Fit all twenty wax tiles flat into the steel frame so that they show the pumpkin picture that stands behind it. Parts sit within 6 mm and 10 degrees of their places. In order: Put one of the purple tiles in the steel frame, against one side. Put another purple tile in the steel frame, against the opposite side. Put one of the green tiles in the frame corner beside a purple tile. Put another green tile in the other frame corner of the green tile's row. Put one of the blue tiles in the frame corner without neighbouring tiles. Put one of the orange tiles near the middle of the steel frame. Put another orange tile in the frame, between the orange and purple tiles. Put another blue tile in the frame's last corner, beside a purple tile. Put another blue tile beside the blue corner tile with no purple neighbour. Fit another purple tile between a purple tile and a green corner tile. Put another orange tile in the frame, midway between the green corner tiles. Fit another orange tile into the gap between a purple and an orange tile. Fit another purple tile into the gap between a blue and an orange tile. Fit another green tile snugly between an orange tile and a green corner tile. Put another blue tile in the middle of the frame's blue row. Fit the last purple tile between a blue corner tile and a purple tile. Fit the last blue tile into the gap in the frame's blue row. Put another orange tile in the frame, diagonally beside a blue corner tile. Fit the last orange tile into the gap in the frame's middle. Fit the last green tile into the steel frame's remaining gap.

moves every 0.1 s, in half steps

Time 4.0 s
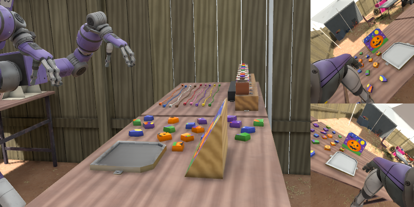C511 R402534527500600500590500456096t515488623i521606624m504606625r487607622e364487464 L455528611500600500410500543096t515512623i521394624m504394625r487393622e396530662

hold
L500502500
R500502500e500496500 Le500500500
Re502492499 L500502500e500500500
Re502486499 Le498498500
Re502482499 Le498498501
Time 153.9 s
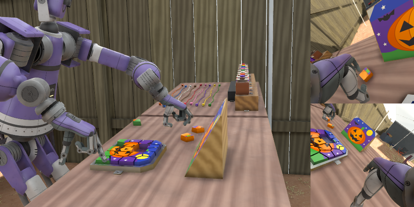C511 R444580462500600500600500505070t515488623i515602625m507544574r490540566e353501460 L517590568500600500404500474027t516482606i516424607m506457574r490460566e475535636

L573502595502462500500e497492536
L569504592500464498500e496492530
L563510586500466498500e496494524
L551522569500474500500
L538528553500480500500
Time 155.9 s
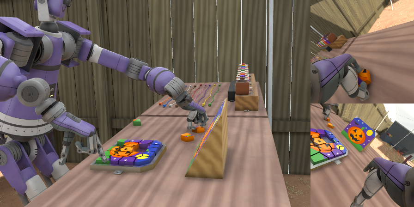C511 R444580462500600500600500505070t515488623i515602625m507544574r490540566e353501460 L538602594500600501420500440018t517477607i517431608m506457574r490460566e473538639

Lt500498500i500500499
Lt500500498i501503497m500500499r500500499
Lt500496497i501507496m500500497r500500497
Lt500493497i501510496
L500500500i501509497m500500497r500500497
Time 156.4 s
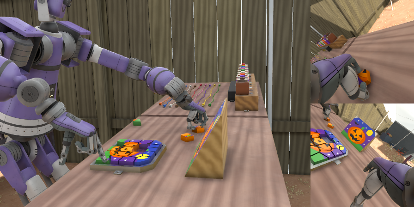C511 R444580462500600500600500505070t515488623i515602625m507544574r490540566e353501460 L537602594500600501420500441018t517477607i517431607m506457571r490460563e473538639

L500498500t501490497i502512497m500500497r500500497
L500480500m500500497
L500458498500502500500m500500497r500500497
L500434484498510500500i502511495m500500497r500499497e512468511
L499426465500522500500e515464506
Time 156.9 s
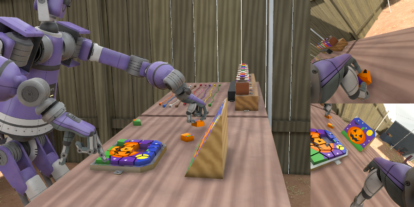C511 R444580462500600500600500505070t515488623i515602625m507544574r490540566e353501460 L537592592500600500417500444018t517477607i517432608m506457566r490459558e474534640

L494442434500542500500m500500497r500499498e512470495
L489468413500560500500
R500500500 L483484403500568500500
L478498408500568502500m500499499r500499499
L473500413500570502500
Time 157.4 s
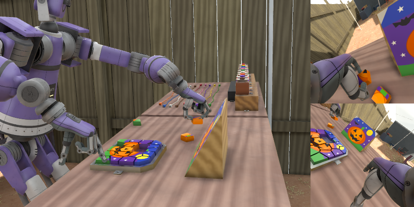C511 R444580462500600500600500505070t515488623i515602625m507544574r490540566e353501460 L534585570500600500400500495019t517477607i517432608m506456564r490458557e476530637

L467500417500572500500e504494493
L462500424498570500500e503492495
L457500427498570500500e503494497
L451498434498570500500e503496497
L445502441500570502500e503496497
